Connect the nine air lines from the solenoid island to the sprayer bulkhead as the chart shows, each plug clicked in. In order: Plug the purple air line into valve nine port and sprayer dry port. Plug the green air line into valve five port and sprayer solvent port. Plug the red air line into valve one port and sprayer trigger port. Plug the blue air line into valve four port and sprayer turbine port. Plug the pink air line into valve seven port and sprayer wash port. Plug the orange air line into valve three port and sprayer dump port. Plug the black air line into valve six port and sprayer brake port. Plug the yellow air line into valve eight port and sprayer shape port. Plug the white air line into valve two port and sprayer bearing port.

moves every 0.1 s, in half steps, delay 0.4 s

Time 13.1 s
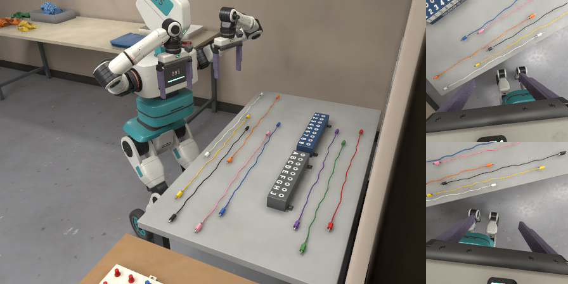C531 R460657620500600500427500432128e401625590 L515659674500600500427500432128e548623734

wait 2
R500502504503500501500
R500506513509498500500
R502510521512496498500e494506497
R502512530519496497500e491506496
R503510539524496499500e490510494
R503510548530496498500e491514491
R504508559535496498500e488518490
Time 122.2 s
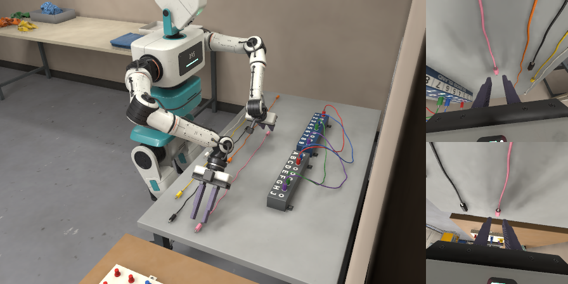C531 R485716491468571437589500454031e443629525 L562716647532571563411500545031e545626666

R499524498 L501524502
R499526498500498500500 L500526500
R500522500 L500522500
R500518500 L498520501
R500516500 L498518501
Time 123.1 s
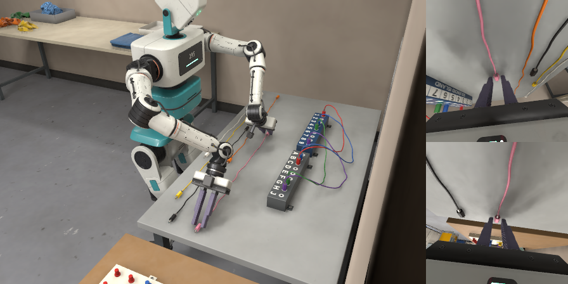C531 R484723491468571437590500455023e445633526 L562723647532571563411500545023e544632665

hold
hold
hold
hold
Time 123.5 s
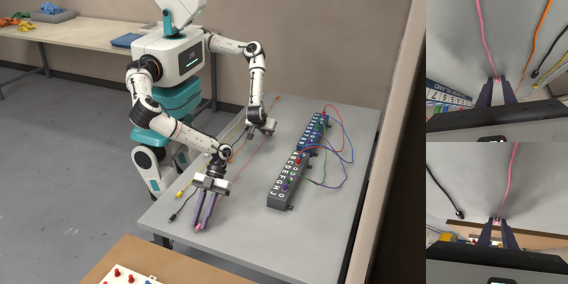C531 R484724491468571437590500455023e445633526 L562724647532571563411500545024e544632665

hold
R503490501501502497500 L503488496498498501500
R509466505502504495500 L504466489495496498500e504470503
R520442510504508489500 L507442483489492496500
R532426515506512484500 L515426481484488494500
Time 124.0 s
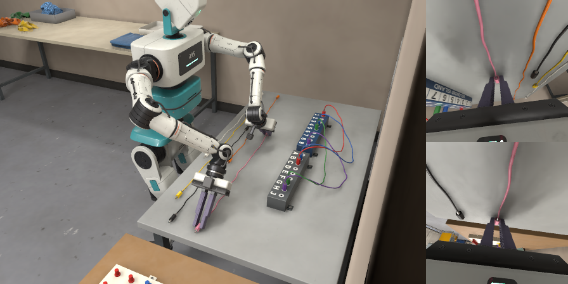C531 R484724491468570436590500455014e445633526 L562724647532571563411500545015e544632665

R545422518508516480500 L527424487481484494500
R555426522508518476500 L539426494476480492500e517440545
R559434520509520473500 L548432499473478491500e517444554
R561438519509522473500 L549436500471480492500e516452556
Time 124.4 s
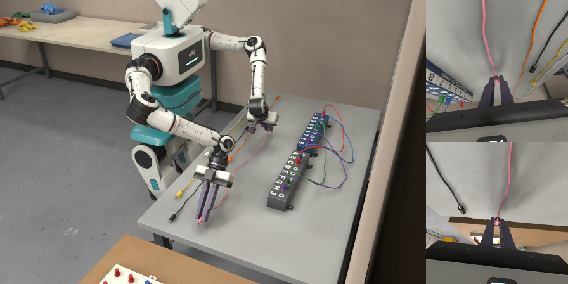C531 R489712493471575440587494450014e442627525 L564712644530575559408506539015e546623668

R563440520509522473500 L551442500471480492500e513456558
R563444520508520471500 L552444501473478491500
R564446518510520471500 L555446502472478489500
R563448516510520471500 L555446502472480489500
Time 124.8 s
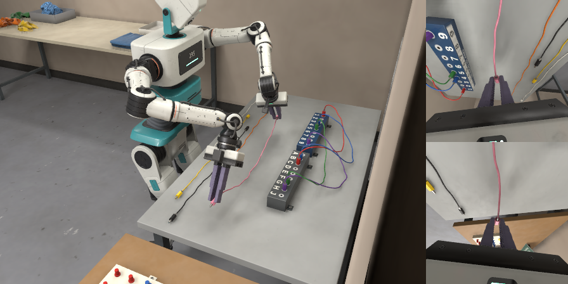C531 R502697497478584450575482437014e444622526 L574697643527584547404518522015e550610680

R563448516508522471500 L555448502472480489500
R564452513508522471500 L555454500472478489500
R563458510508520471500 L556458495471478492500
R563462505508520471500 L556462491471480492500
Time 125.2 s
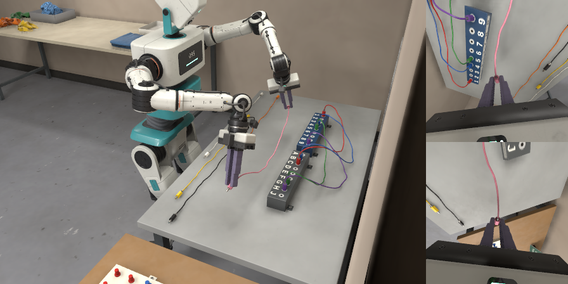C531 R516684501490591459559472424014e447619527 L586684643527591532404528501015e552603692

R563466502510520471500 L556466488472480489500e499490525
R564472500510520471500 L556470488472480489500
R562476494508520471500 L556474484472480489500
R563480492508520471500e517496507 L557480481471478490500
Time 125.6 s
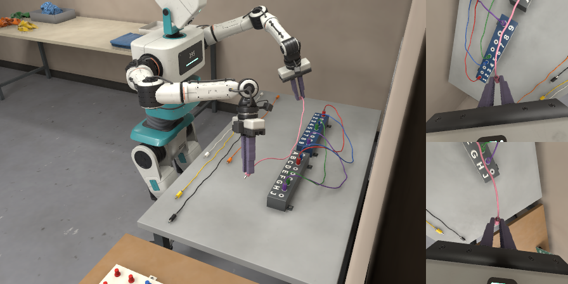C531 R532673504506594467536467413014e452617529 L600674642530594514409533475015e553601701

R563486487508522471500e515496508 L557488476471478490500
R562492481508522471500 L557494472472480489500
R561500479510520471500 L556498468472480489500
R562504481510520471500 L554502465471480490500
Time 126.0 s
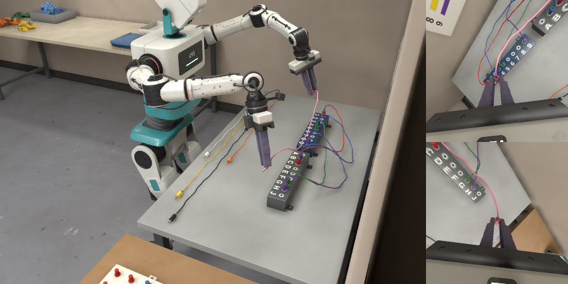C531 R544669503520594471517468407014e457616531 L611669639535594501416532456015e553601705

R562506485507520470500 L550506460471480490500e504514489
R562510494507522470500 L541510456472478489500
R559518507508522471500 L529516446472478489500
R558524523508520471500 L518524438471480490500
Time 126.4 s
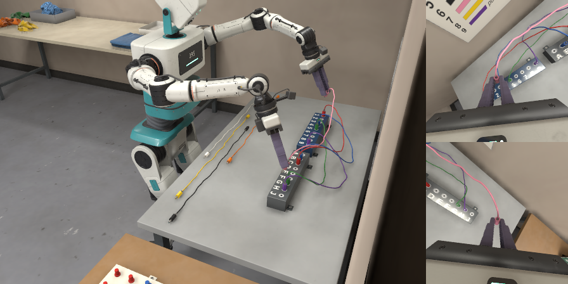C531 R558668499536590474494475403014e462618533 L624668632543590487427526437015e555606704

R557532543508520471500 L501532428472480489500
R550540565507518474500 L479542421475482490500
R534546579506516477500e494520496 L455546422478484491500
R515546586507514479500 L439546434479486493500
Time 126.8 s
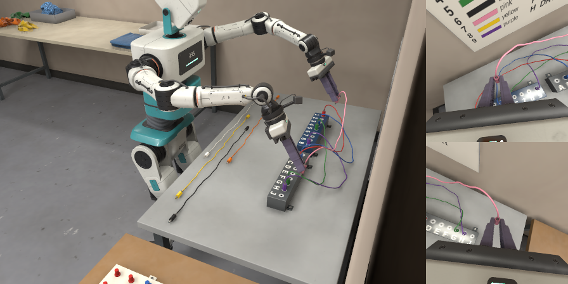C531 R573673501552581472471486405014e464623533 L631673618553581476442514420014e555610699

R481538579507512483500 L426536467481488494500e497492495
R440524560505508488500 L416524510488492497500e501476529
R412514534 L419514548494496501500
R401514513502502499500 L430514572
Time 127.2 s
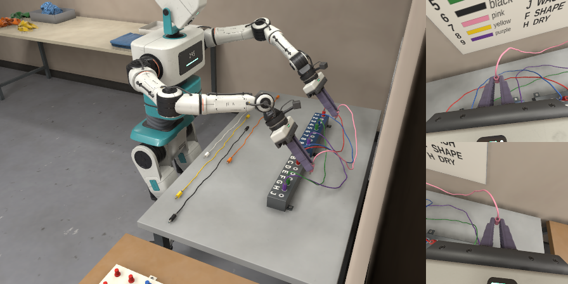C531 R580682517561573469460495409014e464628533 L622682603561573470452505412014e555613692

R419534489 L460534573
R453560463 L502560559e508524539
R483572457e483518497 L523572538e508534516
R499564471 L521564516500498500500e507536501
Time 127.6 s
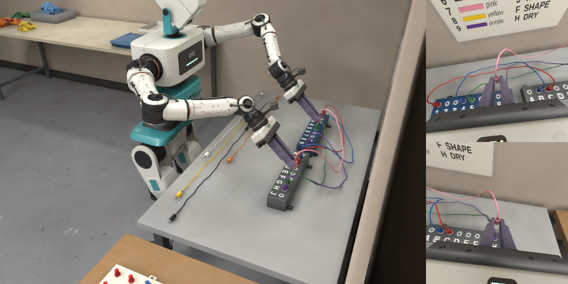C531 R560687526564570468456500410014e448631527 L603687613563570468455500411014e556609702

R505544488 L513544505e505528491
R505526496 L506526499
R504514498 L504514498
hold
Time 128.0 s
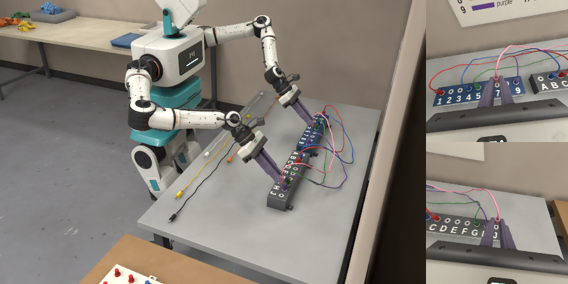C531 R557700519564571469456500410014e442635526 L607700620563571468456499410014e557616707

R499502498 L500502500
hold
hold
hold
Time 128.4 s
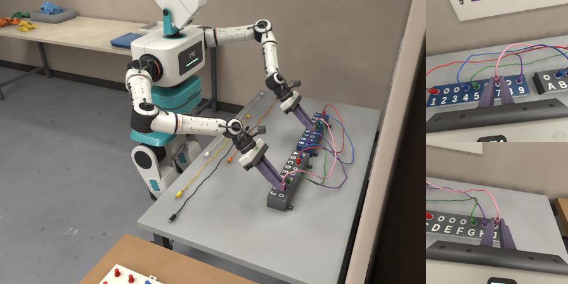C531 R558704519563571469456500410014e444637526 L607704620563571468456500410014e558619706

R498506501 L501504502
R498512501501500497500 L503510501501500497500
R500512500 L503512501
R502508499 L500510500
R501508502 L500508500
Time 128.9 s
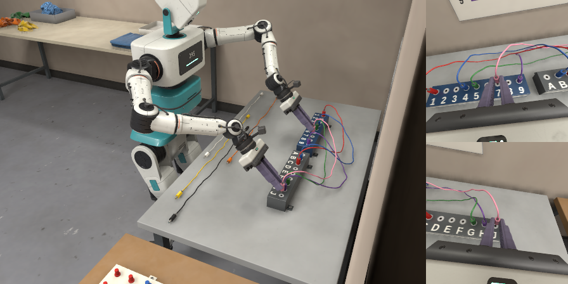C531 R557704518563571469456500410014e443637526 L607704620563571468456500410014e558619706

R498508501 L500508500
R500510500 L499508498
R500510500 L499510498
R499514498 L500512500
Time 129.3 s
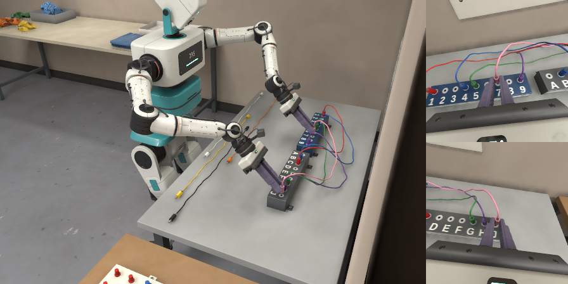C531 R558707519564570469456501410014e443638526 L608707620564570469456501410014e558621705

R499518498 L500518500
R499522498 L500522500
R499524498 L500522500
R499528498 L500526500
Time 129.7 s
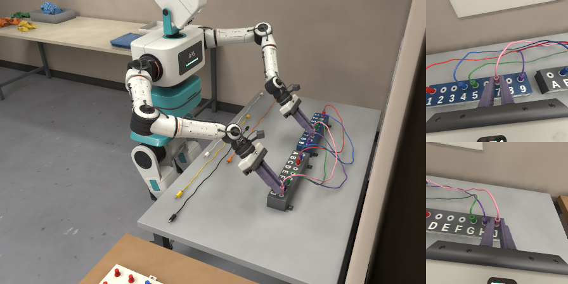C531 R558709519565570469456501410014e444639526 L608708620565570469456500410014e558622705

R498532496 L500530500
R498528496 L500530500
R498526496
R499520498 L500518500e501514506
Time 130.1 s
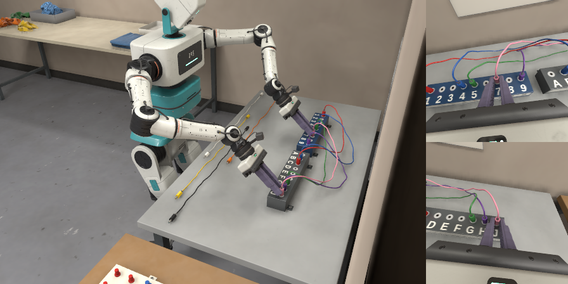C531 R558710519566569469456501410014e444641527 L608710620565569468456500410014e558624705

R499512498 L500512500e501512511
R499504498 L500504500
R499498498 L500498500
L500496500
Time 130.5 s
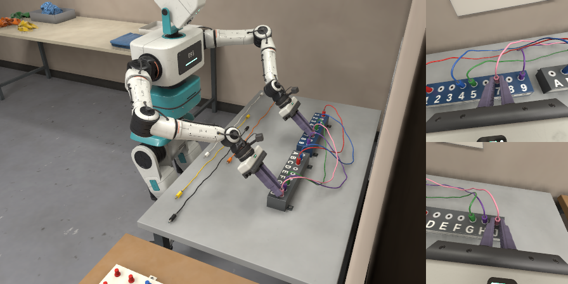C531 R558710519566569469456501410014e444641527 L608710620565569468456500410014e558626705

hold
hold
R499496498500500500514 L500496500500500500514
R499496498498500501508 L500496500500500500508
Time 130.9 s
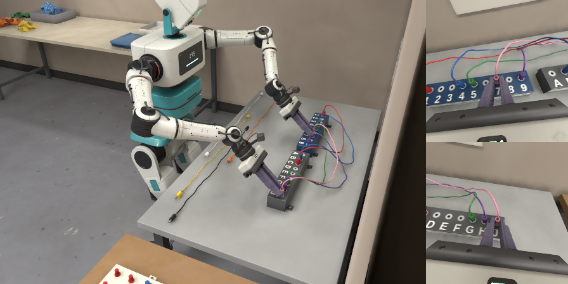C531 R558710519564570469456501410014e444641526 L608710620564570469456500410014e558626706

hold
hold
R498502501
hold
hold
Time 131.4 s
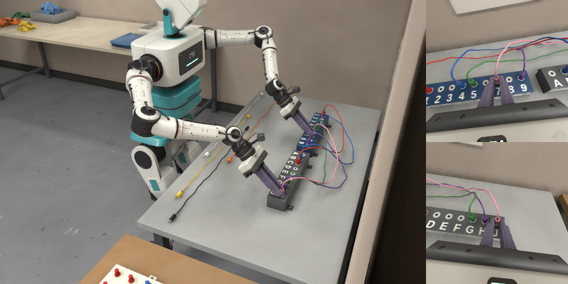C531 R558710518564570469456500410028e444640526 L608710620564570469456500410014e558626706

hold
R491490504 L491494504
R477472511 L475476512
R463464525500496504500 L463464529504504500500
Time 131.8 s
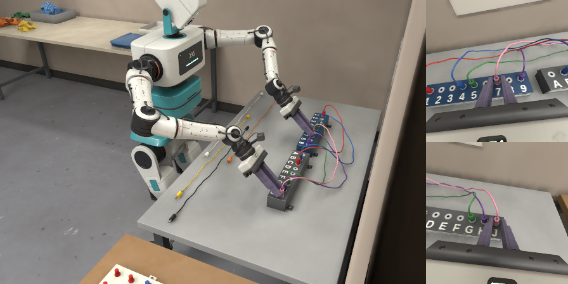C531 R557710518564570469456500410022e444640527 L608709620564570469456500410022e558625706

R457468539497490512500e474470493 L461468552513510505500
R460478546493484521500 L468480567522516509500
R466492550491480527500 L476494574527518509500e491472558
R473502549491478527503 L481504576528520511503e490486556
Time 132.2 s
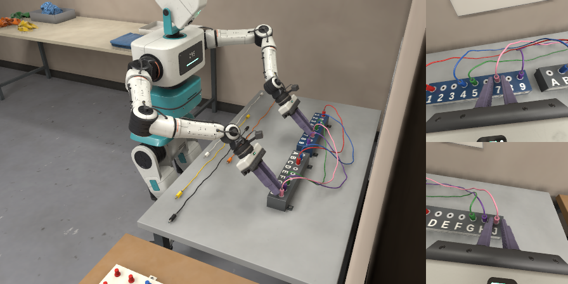C531 R554706520564570469456500410022e439638525 L604706622564570469455501411022e558622711

R476506547491476527500 L486508576530522512500e489488550
R475506545492476529500 L490508574530522512500e488488544
R475506544490478529500 L489508574529520510500e488500544
R478508542490478529500 L490508576529520510500e488506544
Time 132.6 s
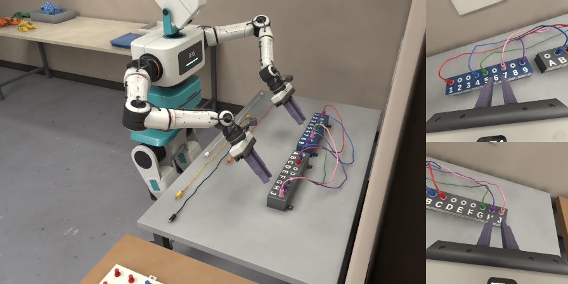C531 R545703532554579473471487405022e439633525 L597702639555580474442514419022e556615723

R479508544492478529500 L490510576529520510500
R478508542491478527500 L492508575529520510500
R478508542491478527500 L492508575529520510500e489508532
R478508542491478527503 L492510575529520510503
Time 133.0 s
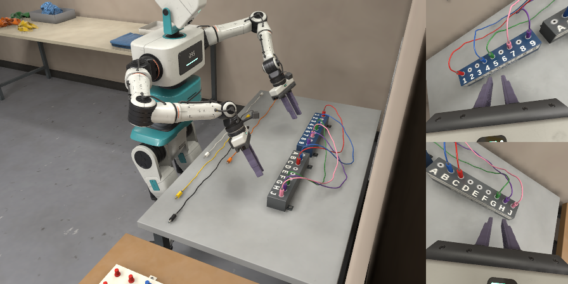C531 R539704542541588475493476403025e446630526 L595704656545588485429525435025e553615734

R480510541489478528500 L493512577530522512500
R480510541490478529500 L495508576529522510500e492508520
R480508541492478529500 L495508576529520510500e492508520
R478508542491478527500 L495510576529520510500e493508517
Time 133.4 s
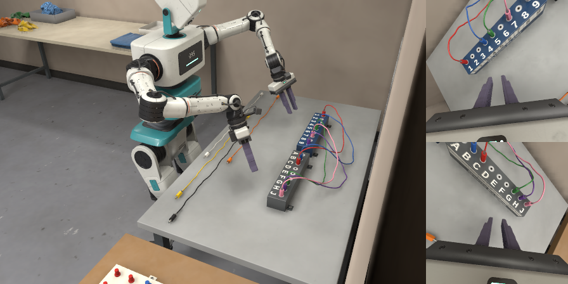C531 R534706551526593474515470406025e455627529 L593706673536593499417532453025e551616741

R477508540491478527500 L494508574529520510500e493510517
R479508539491478527500 L494508574529520510500e493512517
R479508539491478527503 L495508576529520508503e490516520
R479510539491480527500 L495508576529520510500e489520523
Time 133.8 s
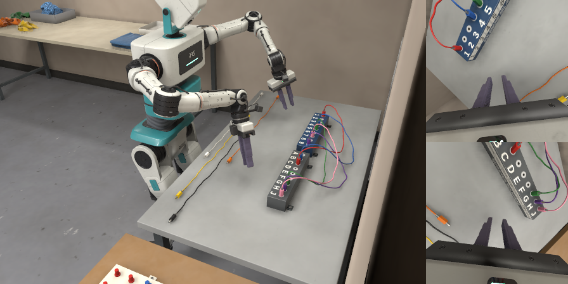C531 R530708560511595470538468413028e466626534 L591708690530594515409533475028e548617746

R480510541489480528500 L496508578529522510500
R478510542489478528500 L496510578529520510500
R478510542491476527500 L496512578529520510500e489518519
R480512541492478529500 L497512580529520508500e486526522
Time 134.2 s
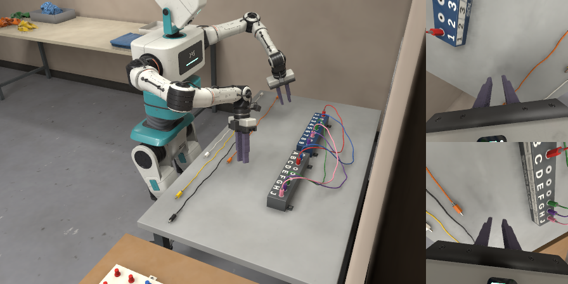C531 R525710569497593464558472424031e477626542 L590710707526591531404528498028e546621751

R480514541492478529500 L495514580529520508500
R478514542491478527500e544506559 L497514580529522510500
R478516542490478525500e544498567 L496514578529522510500
R483512537491480522500e534500561 L497512571526518507500e486516520
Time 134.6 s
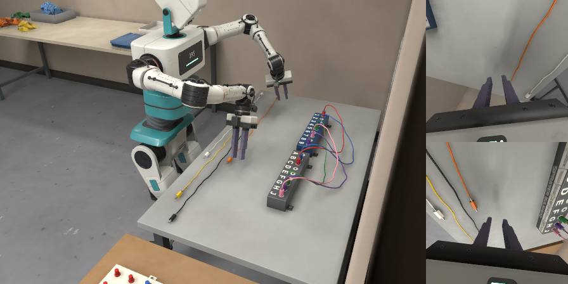C531 R520712578484588455576482437031e488628553 L589712724526585546404519519028e543625756

R486510531494484519500e524510549 L497510557521514506500e485518519
R491508522496490515500e517512534 L498508541515510504500e485516514
R495506512498494510500 L498504523508506503500e491510509
R496504506 L500502513505504502500e494504505
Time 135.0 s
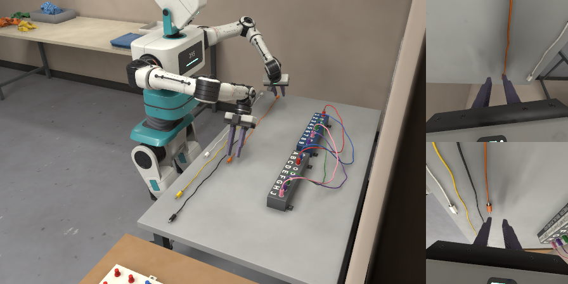C531 R516715587476580445587494452031e497629566 L588715742528575559407506537031e540628760

R497502504500498500500 L501500506e498504501
R499502503500498500500 L499502503
hold
hold
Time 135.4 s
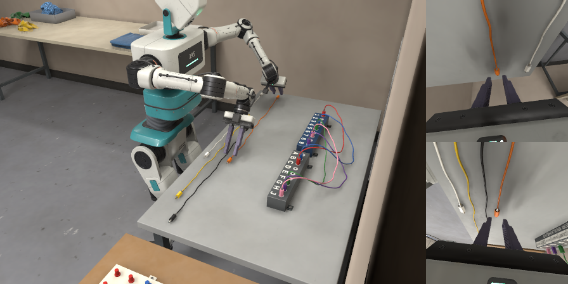C531 R514716591473577442590500457031e499631572 L588716748530572563409501542031e538630763

hold
R499512498500500500492 L500512500501500502492
R499524498 L499524503
R502526499 L499526503
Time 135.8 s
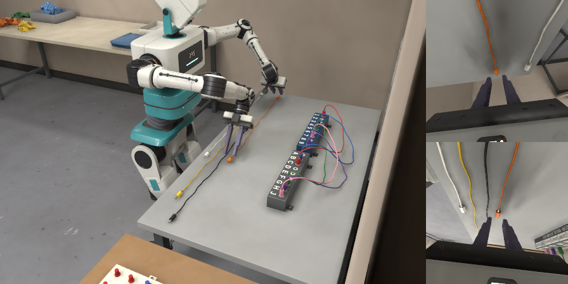C531 R514717591473577442591500458031e499631572 L588717748530571564409500543031e537631763

R500520500 L500522500
R498518501 L500518500
R500518500 L500516500
L501510497
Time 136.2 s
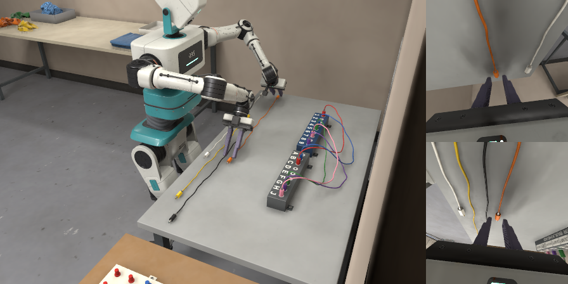C531 R514721591473577442591500458023e500634573 L588721749530571564409500542023e539632761

L499504498
hold
R500502500500500500476 L500504500500500500477
hold
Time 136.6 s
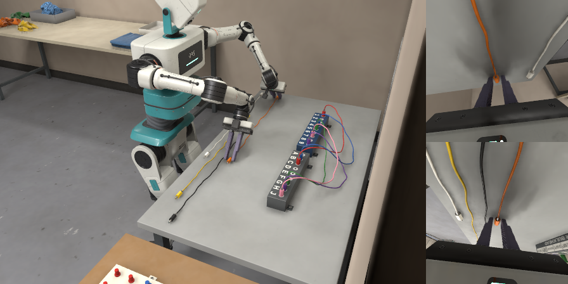C531 R514724591473577442591500458023e500636573 L588724749530571564409500542023e540633760

L500504500498500501500
hold
R502498499 L501500497
R508478503501502497500 L501480493496498500500
R516454506503506492500 L503454483492494497500
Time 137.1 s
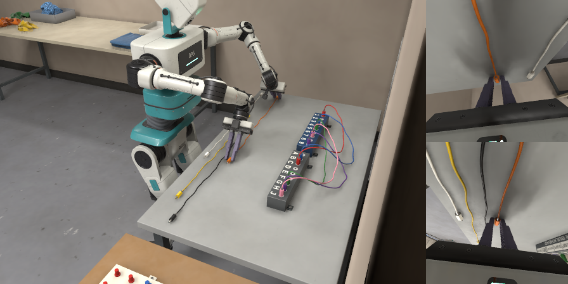C531 R514724591473577442591500458015e500636573 L588724749530571564409500542015e540633760

R523434498505510487500 L508434467488490495500
R530426483506512484500e486424471 L516426450484486494500
R536428465508516480500e477418462 L525426437479484493500e512474488
R541434451508520476500e465440446 L530432425476482492500
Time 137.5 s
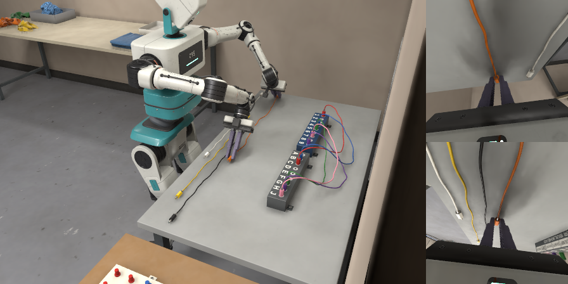C531 R516717592475579444589496455014e499632572 L588717746529573562408503539015e538632762

R541440442509522473500e457456439 L536438418473480491500
R543442437509520473500e450458440 L537442415473480491500
R544442434509520473500e449462445 L538444414473480491500
R544444432509520473500 L537446413473480491500
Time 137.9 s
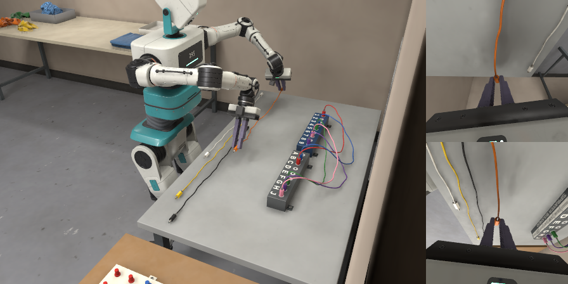C531 R524703585481585450582487445014e494617563 L593703733527580553405513528015e540626760

R545446429509520473500 L539446412472480489500
R545448429508522471500 L542448413472480489500
R547450432508522471500 L544450416472480489500
R548452434508520471500 L545454418472480489500
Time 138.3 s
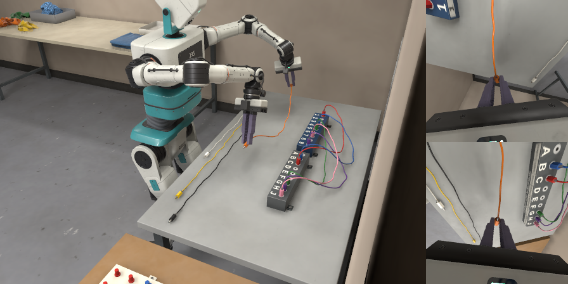C531 R534688568494592461566475430014e483610550 L603689711525589538403524506015e546622751

R549458436508522471500 L546458422471480490500e516484459
R551462440510522471500 L548462425470480488500e513484463
R551466444510520471500 L548464430471480487500
R553470449508520471500 L549470436472480489500
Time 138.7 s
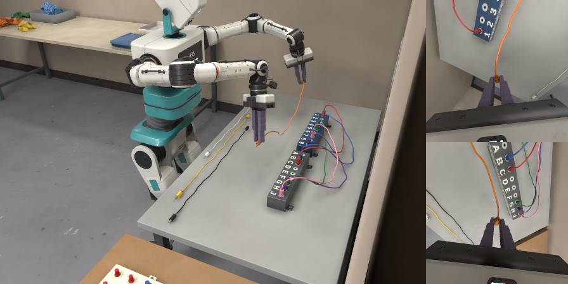C531 R544679555506594467550468419014e473607543 L611679695527593525406530487015e551618740

R555476453508522471500 L551476440472478489500
R557482457510522471500 L553482445472478489500
R558488460509522469500 L555488453471480487500
R559492467509522469500 L557492457470480488500
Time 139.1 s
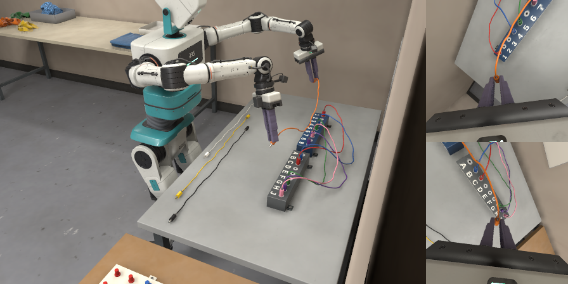C531 R557670541523593472525467409014e469608539 L623670677532595506413532462015e554616731

R561498475508522471500 L557500461470480488500
R564504480508520471500 L555504462471480487500e506508484
R564508489510520471500e512514505 L547508459472478489500
R561512497510522471500 L539510452472478489500
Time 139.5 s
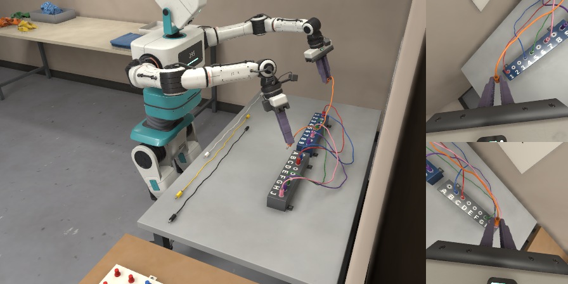C531 R568668533538589474504470405014e469612538 L634668668538592493422528444015e556618725

R560520513510522471500 L526518445471480487500
R560528531507520470500 L514528438471480490500
R555536553508520471500 L495536427472480489500
R546542571507518474500 L474542419475482490500
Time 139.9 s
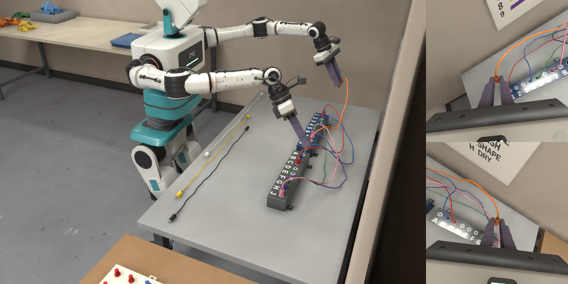C531 R584670530553580473480480404014e473615540 L645670656549585480437519425014e557620721

R530546583506516477500 L452546425478484491500
R507546588508514480500e519524515 L436546442479486494500
R467532574506510486500e492512493 L421534483485490496500
R428520553505508491500e468504471 L414520524490494498500e487504569
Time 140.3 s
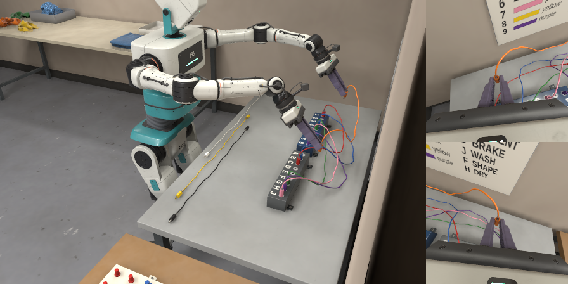C531 R594677541563571469465491407014e479622544 L644677642558577473448509415014e558627719

R407514528502504495500 L419514557
R403520503 L436520574
R430546476 L476546570501500502500
R465568457 L513568554
